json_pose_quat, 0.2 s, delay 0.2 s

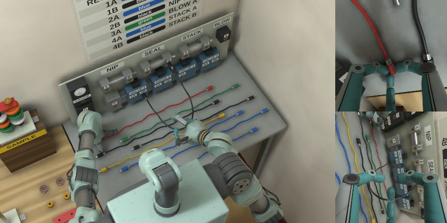R 429 -255 191, 85 26 -46, 51 -64 58, 29, tips 0 -23 132, 19 11 133, -20 11 132. L 606 44 1, 15 0 -99, -98 -9 -15, 11, tips 0 17 132, 9 -8 131, -9 -7 131. Base. Camera -333 176 1761, 45 -23 -86, -47 -88 -1
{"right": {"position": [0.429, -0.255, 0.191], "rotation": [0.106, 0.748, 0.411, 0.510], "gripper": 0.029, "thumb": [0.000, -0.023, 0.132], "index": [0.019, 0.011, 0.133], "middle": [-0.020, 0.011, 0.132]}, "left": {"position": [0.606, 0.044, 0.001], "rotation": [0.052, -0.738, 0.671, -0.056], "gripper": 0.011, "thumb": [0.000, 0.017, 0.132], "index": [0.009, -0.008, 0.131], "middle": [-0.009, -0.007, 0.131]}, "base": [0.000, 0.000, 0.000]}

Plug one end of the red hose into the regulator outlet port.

{"right": {"gripper": 0.030, "thumb": [0.000, -0.022, 0.132], "index": [0.019, 0.011, 0.132], "middle": [-0.019, 0.011, 0.132]}, "left": {"position": [0.605, 0.044, 0.008], "gripper": 0.000, "thumb": [0.000, 0.008, 0.127], "index": [0.003, 0.000, 0.125], "middle": [-0.001, 0.001, 0.124]}}
